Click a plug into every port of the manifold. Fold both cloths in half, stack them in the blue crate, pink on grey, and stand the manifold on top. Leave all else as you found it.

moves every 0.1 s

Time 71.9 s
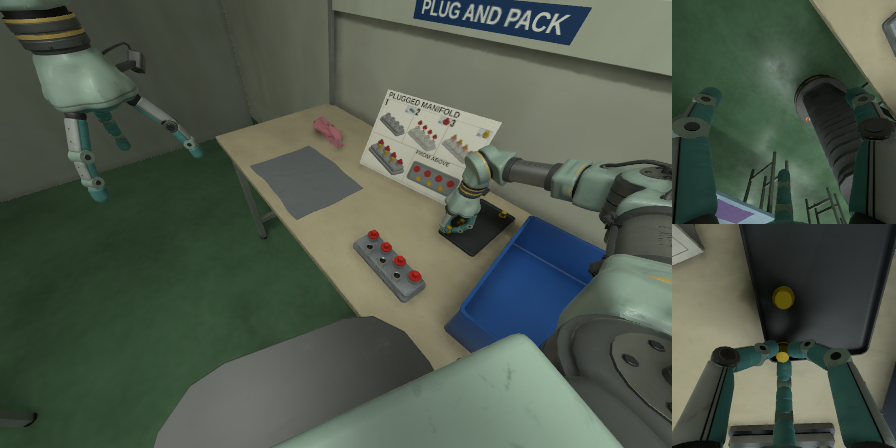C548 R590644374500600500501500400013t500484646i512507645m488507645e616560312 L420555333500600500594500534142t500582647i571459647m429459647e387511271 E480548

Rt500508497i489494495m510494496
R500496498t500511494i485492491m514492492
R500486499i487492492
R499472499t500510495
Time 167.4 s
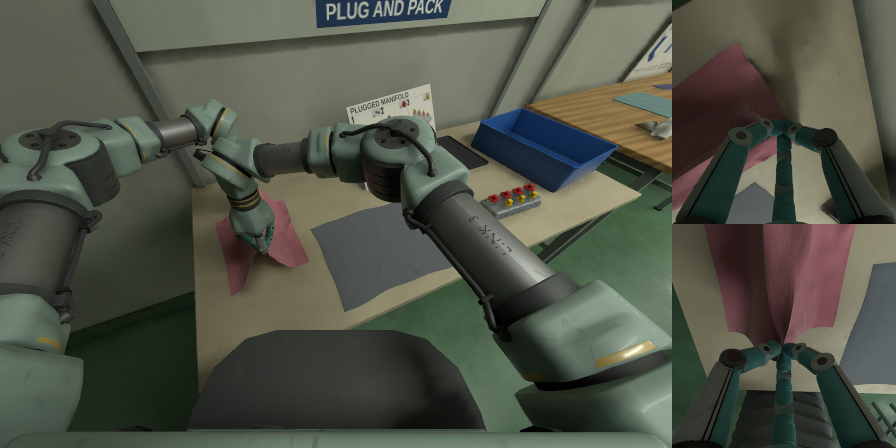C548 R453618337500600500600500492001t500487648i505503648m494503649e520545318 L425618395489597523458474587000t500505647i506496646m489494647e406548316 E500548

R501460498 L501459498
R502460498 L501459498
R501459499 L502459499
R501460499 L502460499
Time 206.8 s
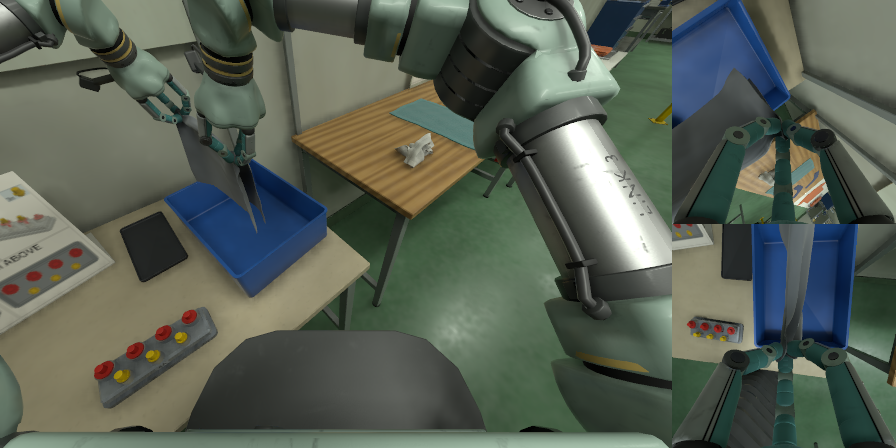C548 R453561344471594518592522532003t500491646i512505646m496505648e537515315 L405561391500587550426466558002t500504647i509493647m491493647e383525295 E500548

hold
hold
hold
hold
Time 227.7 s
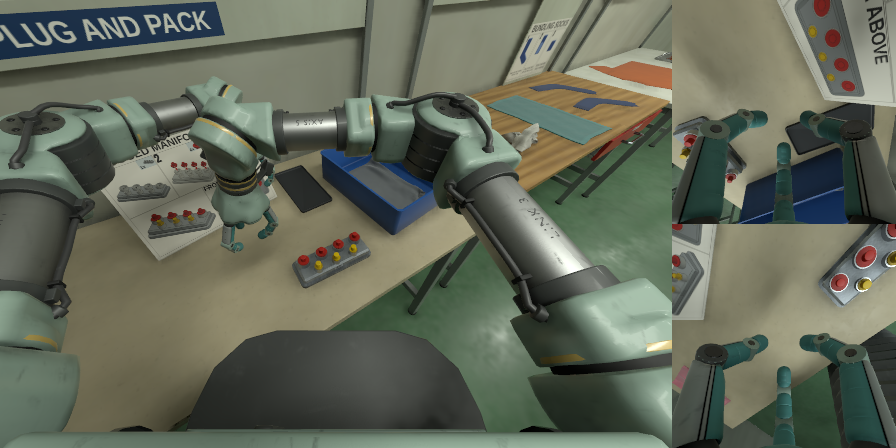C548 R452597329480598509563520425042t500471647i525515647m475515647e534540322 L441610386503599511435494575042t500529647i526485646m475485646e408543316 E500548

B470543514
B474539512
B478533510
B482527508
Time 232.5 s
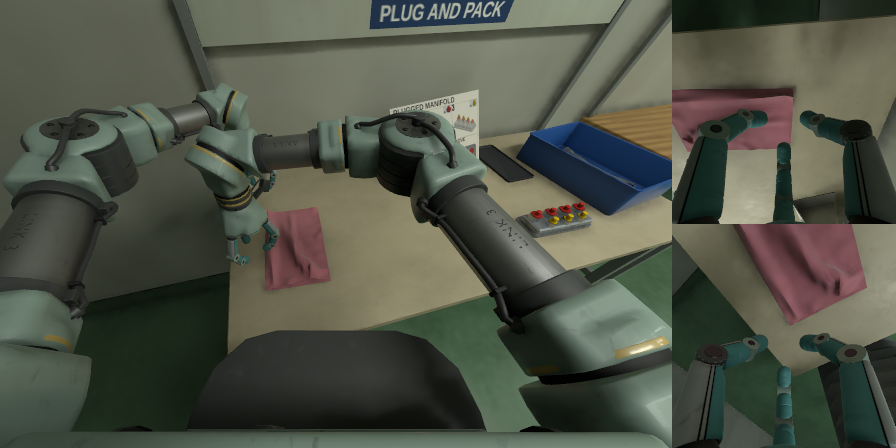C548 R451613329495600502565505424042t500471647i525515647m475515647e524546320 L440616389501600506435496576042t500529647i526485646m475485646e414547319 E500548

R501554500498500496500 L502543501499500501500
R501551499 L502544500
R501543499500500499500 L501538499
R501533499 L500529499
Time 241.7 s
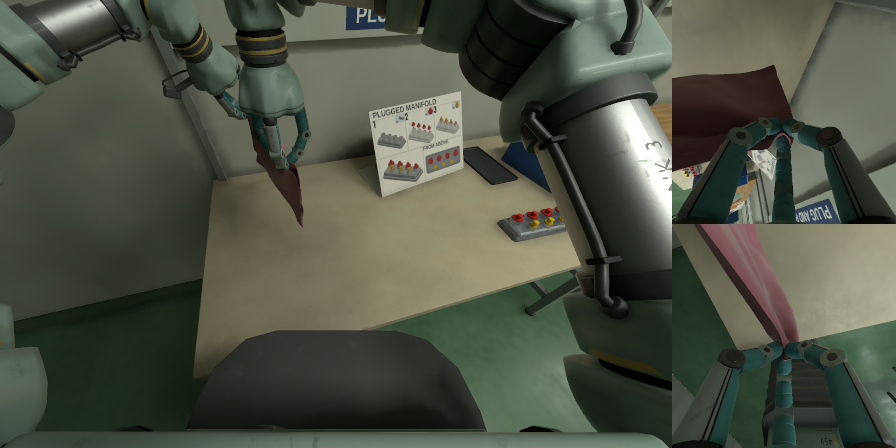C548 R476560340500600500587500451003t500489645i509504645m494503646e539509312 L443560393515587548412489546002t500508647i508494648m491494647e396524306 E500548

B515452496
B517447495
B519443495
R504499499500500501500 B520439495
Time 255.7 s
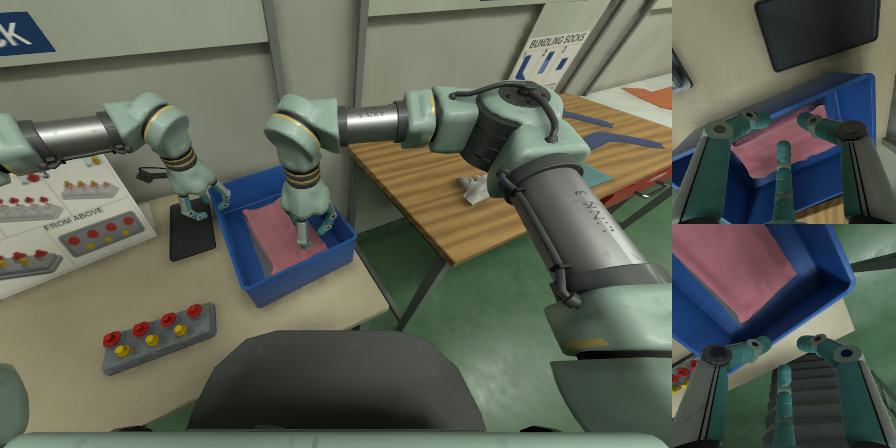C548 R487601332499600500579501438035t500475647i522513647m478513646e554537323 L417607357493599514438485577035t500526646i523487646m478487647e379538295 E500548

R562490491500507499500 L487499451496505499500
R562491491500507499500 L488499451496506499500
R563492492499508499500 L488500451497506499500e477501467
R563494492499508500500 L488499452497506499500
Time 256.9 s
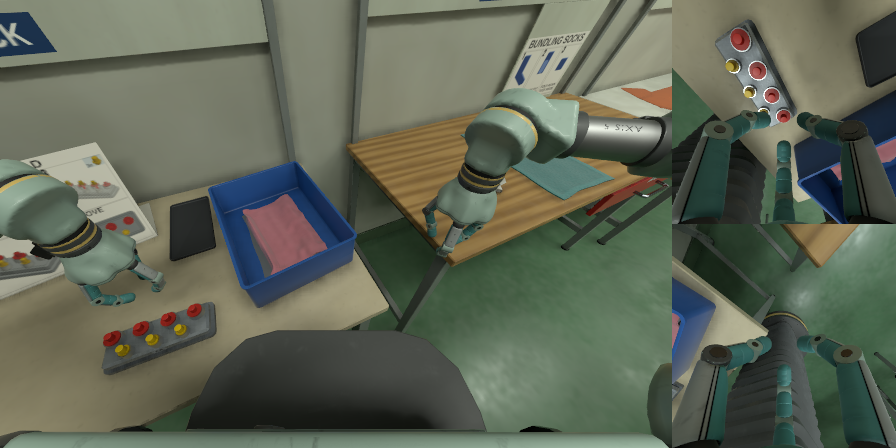C548 R557597325499600501558501418035t500475647i522513647m478513646e619536295 L402608302499600503457497590035t500526646i523487646m478487647e355548251 E500548

R558499492500507499500 L489501455496505499500
R548500493499506499500 L491501463497504499500
R535499495500504500500 L493500473498503500500
R519500498500502500500 L496499485
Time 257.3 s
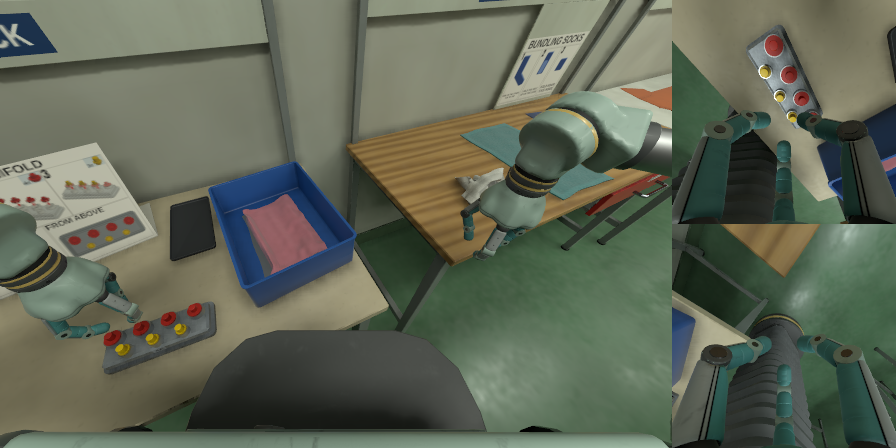C548 R573597323499600500552501415035t500475647i522513647m478513646e630538282 L398609290500600500462500593035t500526646i523487646m478487647e353555237 E500548

hold
R501499500
hold
L500499499
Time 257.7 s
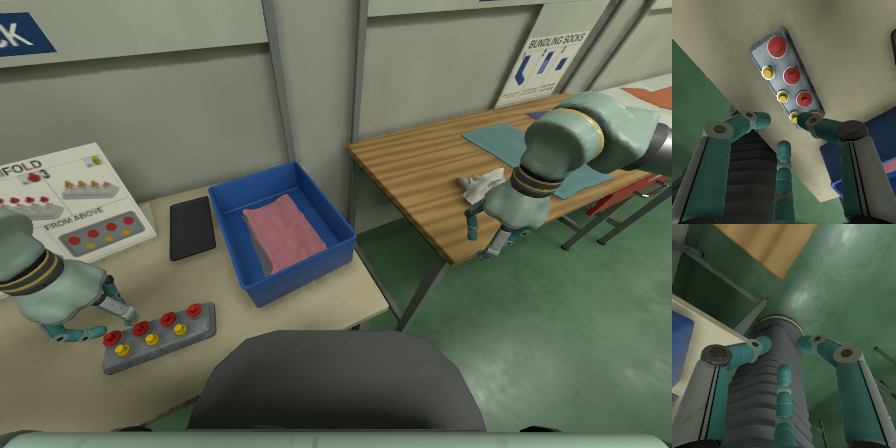C548 R574597323499600500552500415035t500475647i522513647m478513646e631539280 L398609289500600500462500593035t500526646i523487646m478487647e353555236 E500548

hold
hold
L500499499
hold
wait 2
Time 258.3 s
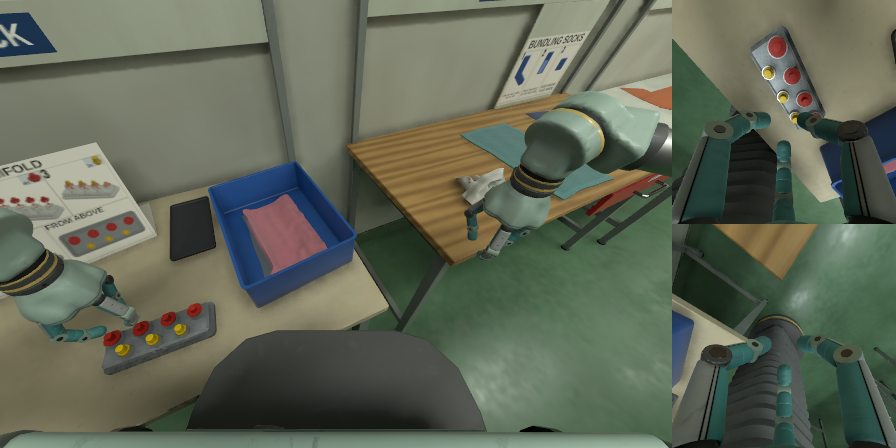C548 R574597323499600500552500415035t500475647i522513647m478513646e631539280 L398609289500600500462500593035t500526646i523487646m478487647e353555236 E500548

L499508501t500502500i502499500m498499500
L497518502500501499500t500511500i509495500m491495500
L497531501t500519500i516491500m484491500
L498537500t500524500i521488500m478488500
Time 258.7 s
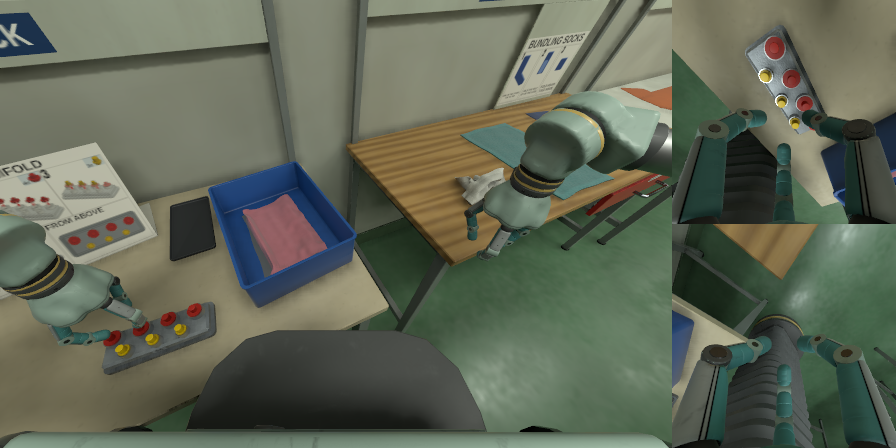C548 R574597323499600500552500415035t500475647i522513647m478513646e631539280 L397615290500600499463501593053t500535647i529483646m471483647e353556236 E500548

L500536499t500526500i524486500m476486500
L500528499t500527500i525486500m475486500
L500515499t500527500i525486500m475486500
L500505499t500521500i520488499m480488499
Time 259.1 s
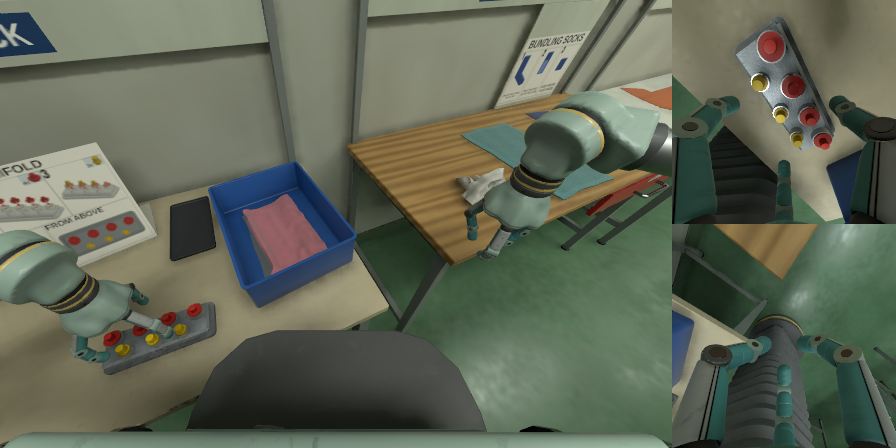C548 R574597323499600500552500415035t500475647i522513647m478513646e631539280 L397627290500600499463501593120t500569647i559466647m441466648e353556237 E500548

hold
Lt500506499
hold
hold
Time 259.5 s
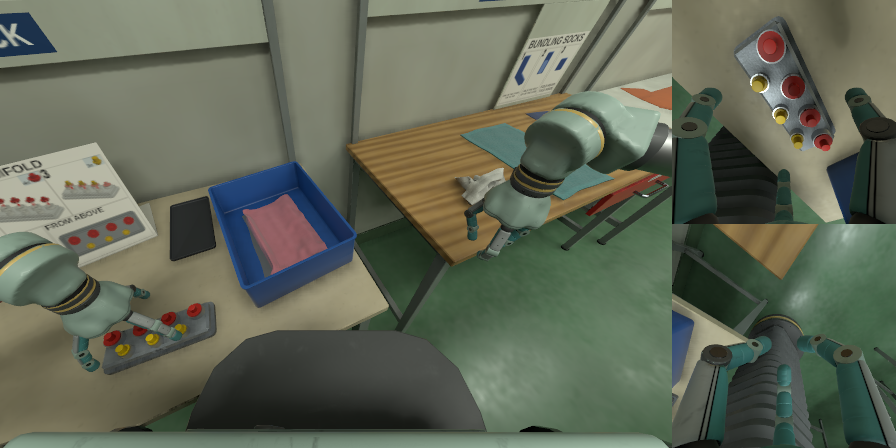C548 R574597323499600500552500415035t500475647i522513647m478513646e631539280 L397627290500600500463501593142t500582647i571459646m429459646e353556237 E500548

hold
hold
L501498500
hold
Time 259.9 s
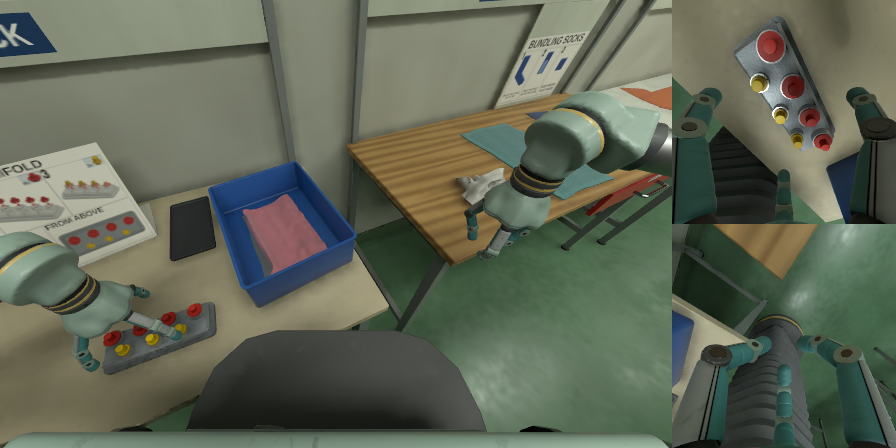C548 R574597323499600500552500415035t500475647i522513647m478513646e631539280 L397627290500600500463501593142t500582646i571459646m429459646e353556237 E500548

hold
L500499500
hold
L500499499
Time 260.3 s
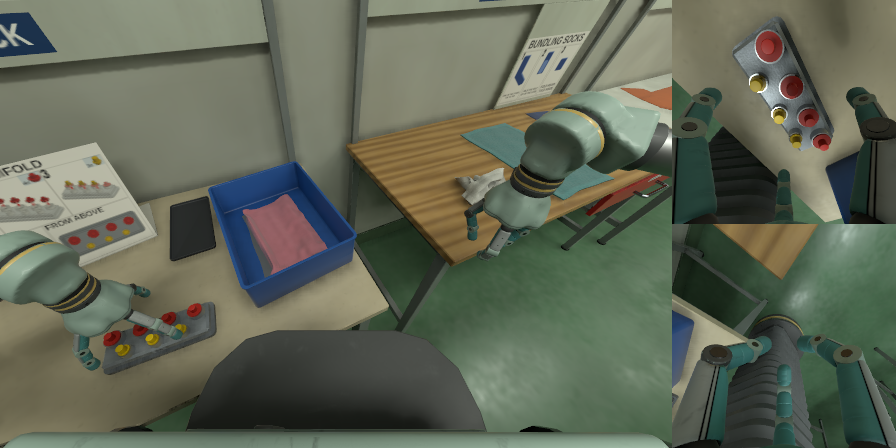C548 R574597323499600500552500415035t500475647i522513647m478513646e631539280 L397627291500600500463500593142t500582646i571459646m429459646e353556237 E500548

L500506498
L500518498501500501500
L499529498
L500533498
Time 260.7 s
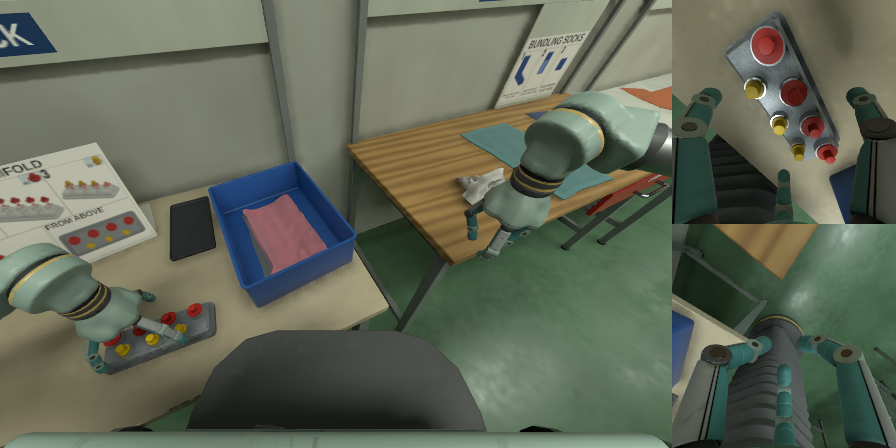C548 R574597323499600500552500415035t500475647i522513647m478513646e631539280 L397635290500600500463500593142t500582646i571459646m429459646e353556238 E500548

L500533499
L500530499
L500523499
hold
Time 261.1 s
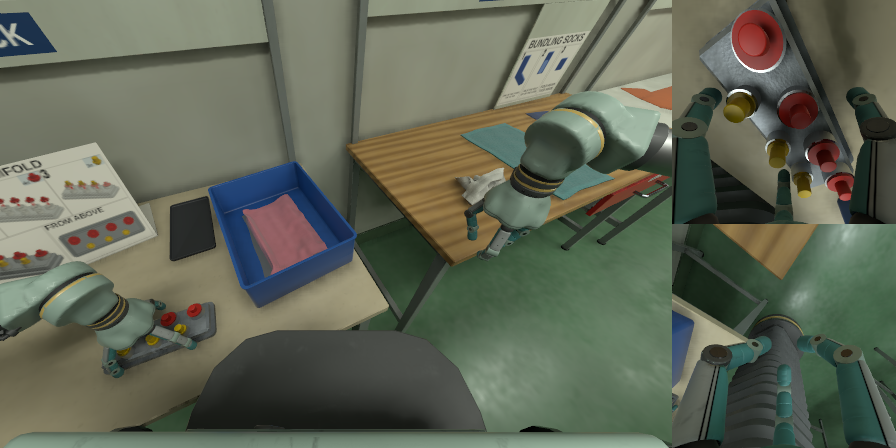C548 R574597323499600500552500415035t500475647i522513647m478513646e631539280 L397646290500600500463500593142t500582646i571459646m429459646e353557243 E500548

hold
hold
Lt500494500i495503500m504503500
L501499499t500493500m505503500
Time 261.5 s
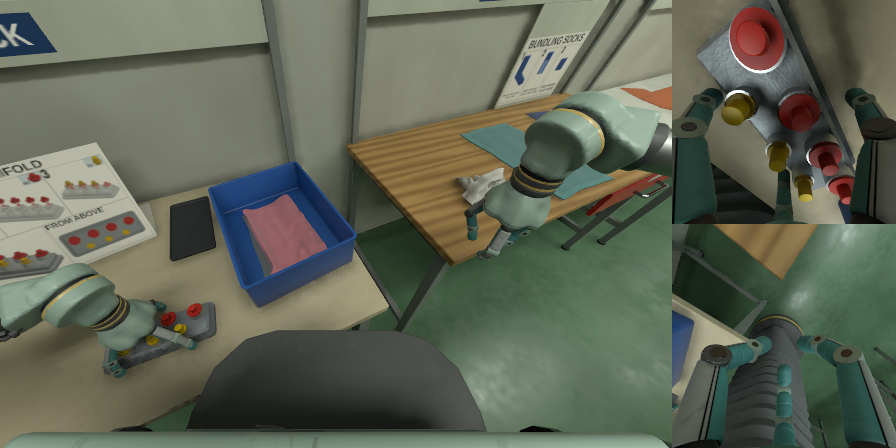C548 R574597323499600500552500415035t500475647i522513647m478513646e631539280 L397646290500600500463499593142t500581646i570459646m430459647e353557244 E500548

Lt500494500i495503500
Lt500496500i495503500m504502500
Li495503500m505502500
Lt500497500i495503500m505503500
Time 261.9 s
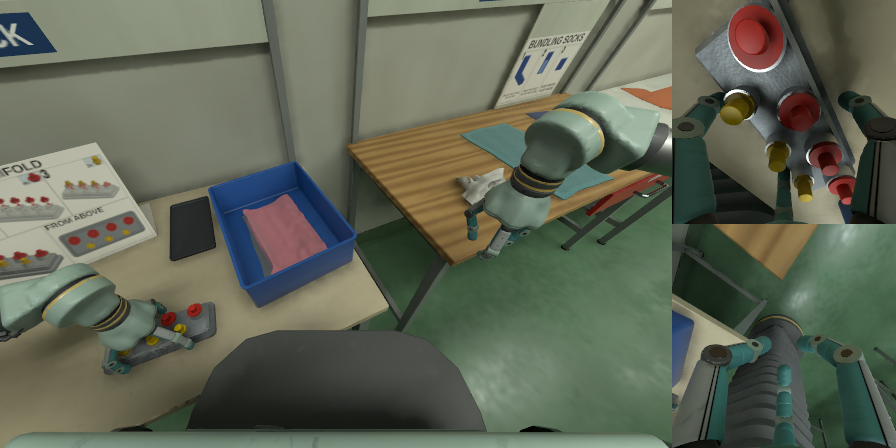C548 R574597323499600500552500415035t500475647i522513647m478513646e631539280 L397646290500600500463499593129t500574646i561464646m437464647e353557244 E500548

Lt500497500i495503500m504502500
Lt500497500i495503500m504503500
Lt500497500i495503500m504503500
Lt500497500i495503500m504503500
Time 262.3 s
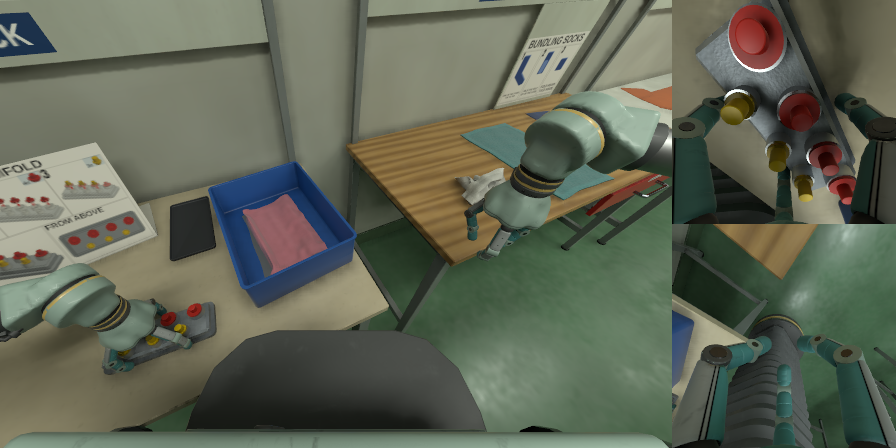C548 R574597323499600500552500415035t500475647i522513647m478513646e631539280 L397646290500600500463499593118t500569646i556468646m442467647e353557244 E500548

Lt500496500i495503500m504502500
Lt500496500i495503500m504502500
Lt500496500i495503500m505502500
Lt500496500i495504500m504502500
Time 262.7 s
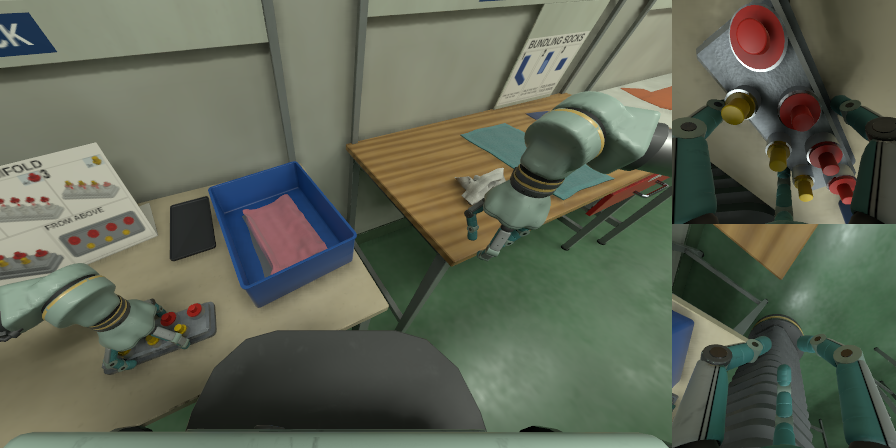C548 R574597323499600500552500415035t500475647i522513647m478513646e631539280 L397646290500600500463500593109t500565646i552470646m446469647e353557244 E500548

Lt500496500i495504500m504503500
Lt500496500i495503500m500501500
Lt500496500i495503500
Lt500496500i495503500
Lt500496500i495504500
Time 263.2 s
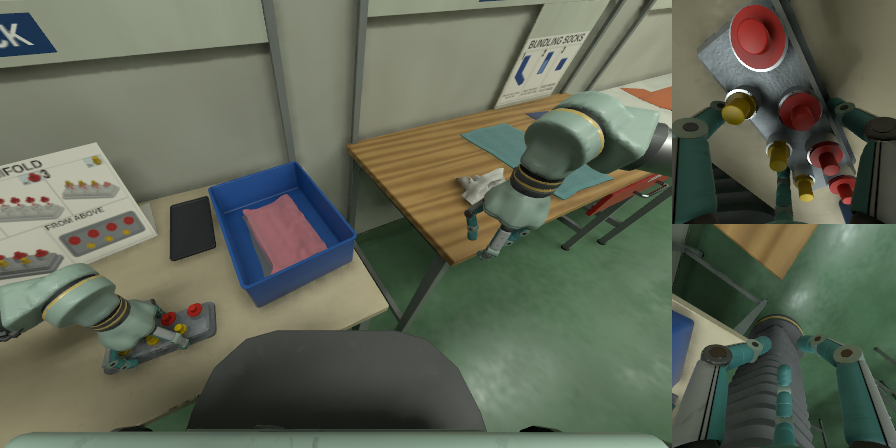C548 R574597323499600500552500415035t500475647i522513647m478513646e631539280 L397646290500600500463500593101t500559646i547471646m448469646e354557244 E500548

Lt500501500i495504501
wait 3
Lt500492501i493505500m508505501
Lt500480499i479514497m522513498
Lt500470496i466521491m536521493
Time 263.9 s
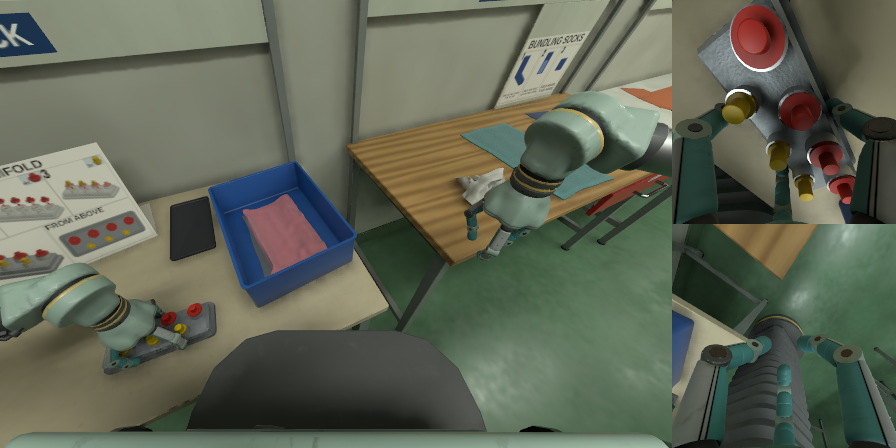C548 R574597323499600500552500415035t500475647i522513647m478513646e631539280 L397646290499600500463500593091t500558647i541472646m456469647e353557244 E500548

Lt500468495i466523489m534524491
Lt500462493i472525489m527527491
L500497500t500461492i483526491m515529492
L500490500t500464493i479524490m517521492
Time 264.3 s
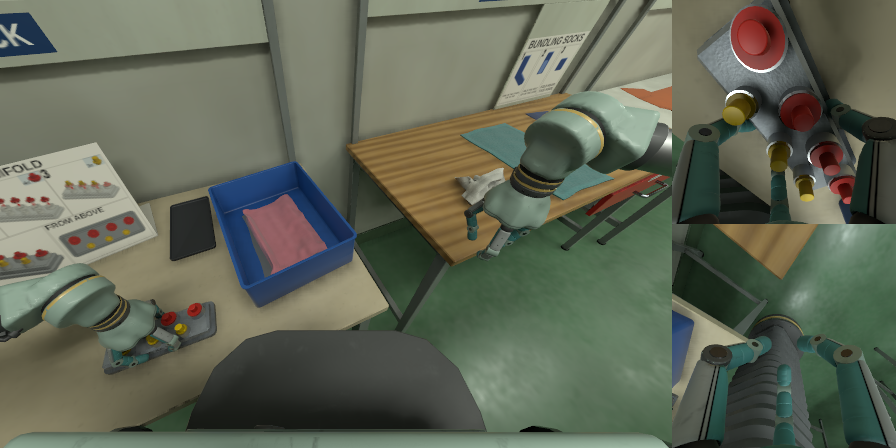C548 R574597323499600500552500415035t500475647i522513647m478513646e631539280 L397646290500600500463499593073t500558647i527473644m472474645e354557244 E500548

L500481500
L501474499
L502473498i483525491m516519493
L502477498
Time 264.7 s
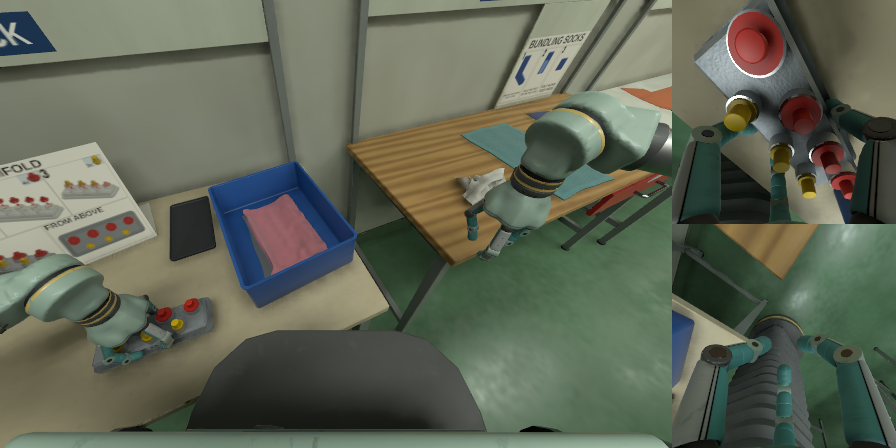C548 R574597322500600500552500415035t500475647i522513647m478513646e631539280 L397639290500600500463500593071t500558647i523472644m474474645e354556240 E500548

L502484499i486526491m515519493
hold
hold
hold
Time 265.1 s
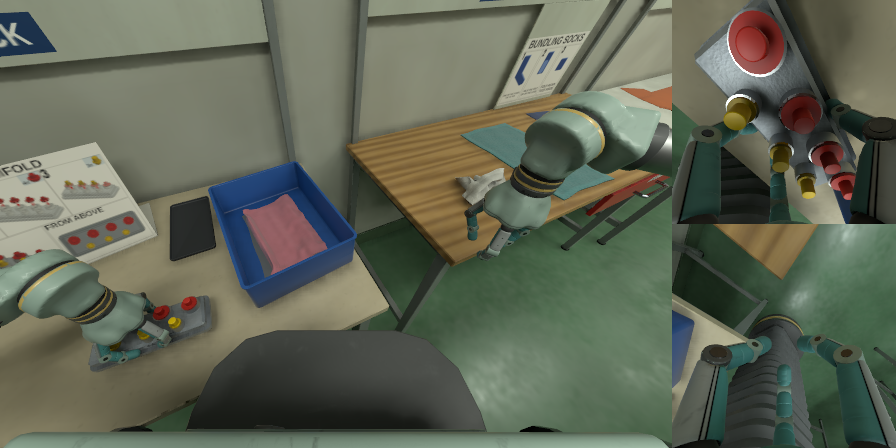C548 R574597323499600500552500415035t500475647i522513647m478513646e631539280 L397637290500600500463500593071t500558646i524473644m475474645e353556239 E500548

L502482501i486527490m513520493
L504467503501502500500
L506451506501503500500
L508444509501505500500i486528490
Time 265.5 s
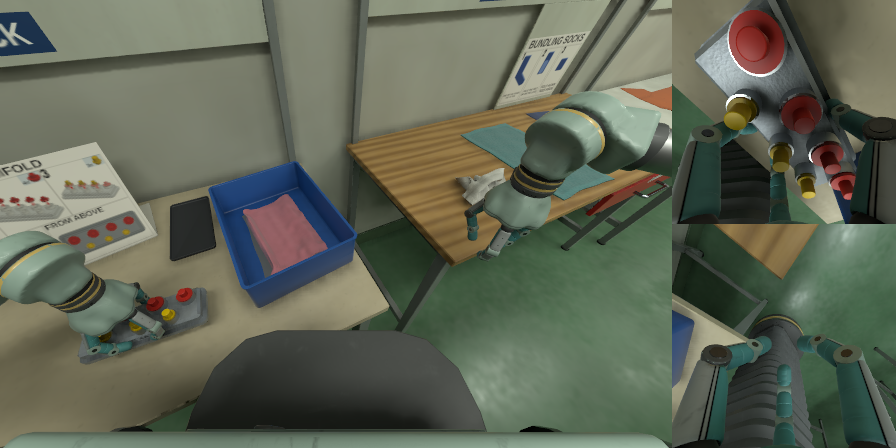C548 R574597323500600500552500415035t500475647i522513647m478513646e631539280 L398626292500600500465500594071t500558646i524473644m475474645e353555239 E500548

L513442516501509500500
L518446523501513500500i487529490
L523457531500516501500
L526469536500519501500
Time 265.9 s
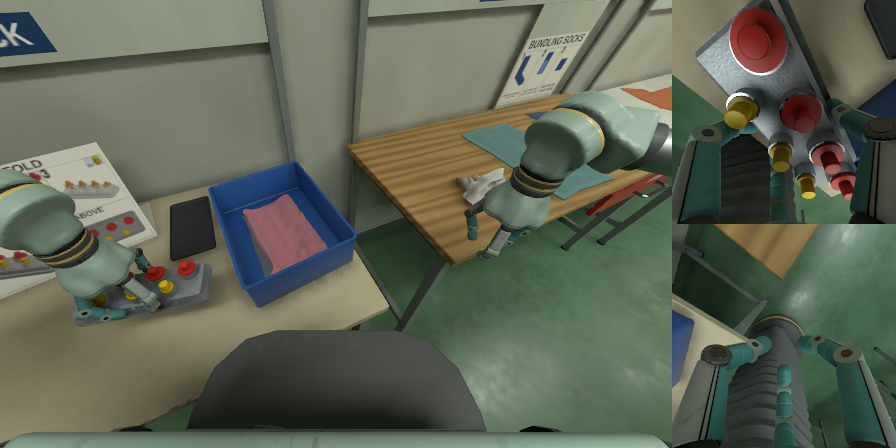C548 R574597323500600500552500415035t500475647i522513647m478513646e631539280 L405609301500600500482500598070t500558646i524474644m475475645e355550249 E500548

L528481539501520500500i487529490m512520493
L528488539501520500500
L528491538501520500500
L528491538501521500500i487529490m511520494
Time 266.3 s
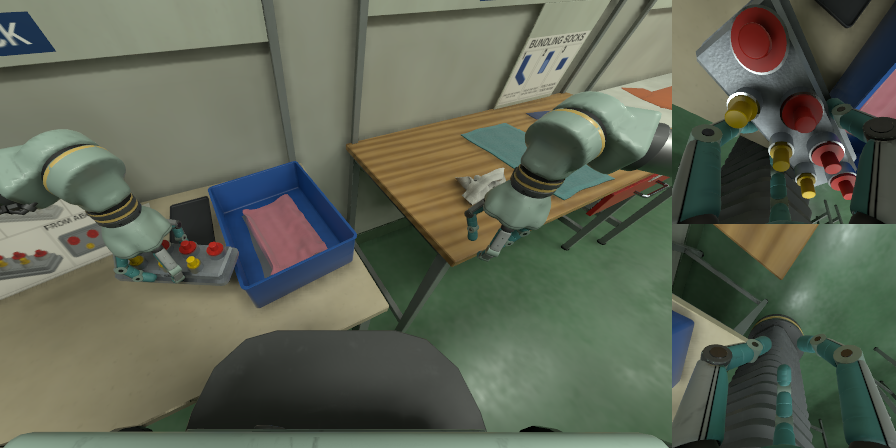C548 R574597322500600500552500415035t500475647i522513647m478513646e631539279 L413606314499600499505501600070t500559646i525474644m475475645e361544268 E500548

L528492538501521500500e523487544
L527494539501520500500e525488542
L527495539501520500500e527489540
L527496539502520500500i487529490m509520494e529491538
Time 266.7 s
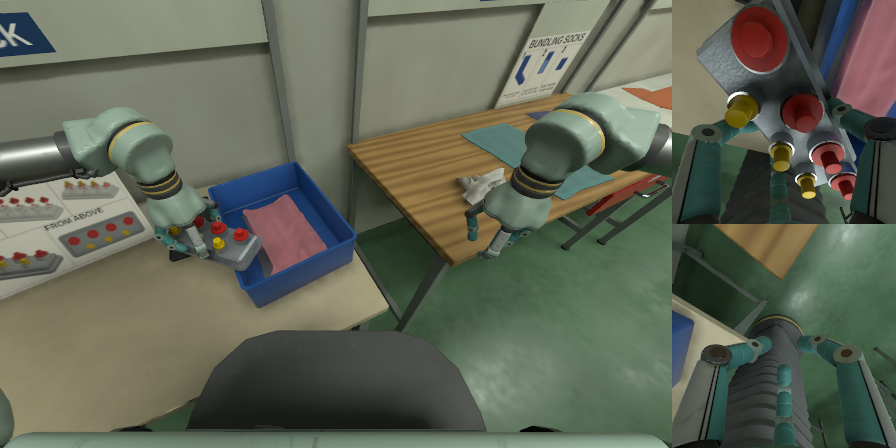C548 R574598322500600500552500415035t500475647i522513647m478513646e631539279 L425605331499600499535501594070t500559646i525474644m475475645e370540285 E500548

L527498538502521500500e530493536
L527499538501520499500
L527500538501520499500
L527501538501520499500
